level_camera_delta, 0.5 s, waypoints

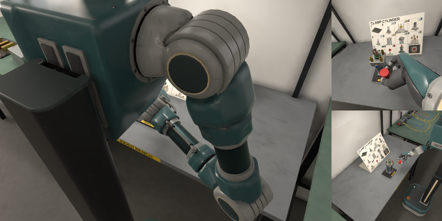R -98 578 681, -52 70 49, 69 1 73, 15, tips 15 26 124, 16 67 125, 7 45 63, -10 42 56, -22 42 51. Base. Camera 771, -4 67 74, 100 6 0

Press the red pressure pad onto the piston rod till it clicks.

R505437591498525500486t502521493i503480493m500499500r500500500l501499501 B500500500
